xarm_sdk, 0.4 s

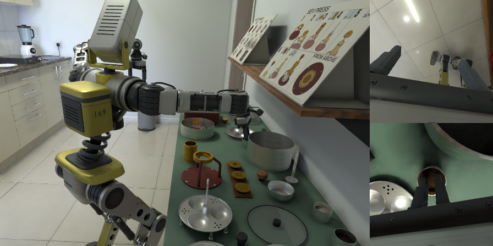R 555 -363 40, 7 -26 -96, -97 -26 0, 14. L 452 330 235, 0 0 -100, 0 -100 0, 110. Base. Camera -513 -813 534, 73 58 -36, 63 -77 4
right.set_servo_cartesian([555.3, -362.9, 40.1, -179.8, -15.7, -75.0])
right.set_gripper_position(108)
left.set_servo_cartesian([451.7, 330.1, 234.7, 180.0, 0.0, 0.0])
left.set_gripper_position(850)
base.move(0.0, 0.0, 0.0)

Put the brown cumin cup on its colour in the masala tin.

right.set_servo_cartesian([555.0, -363.2, 40.9, -179.7, -15.7, -75.0])
right.set_gripper_position(223)
left.set_servo_cartesian([451.7, 330.1, 234.8, 180.0, 0.0, 0.1])
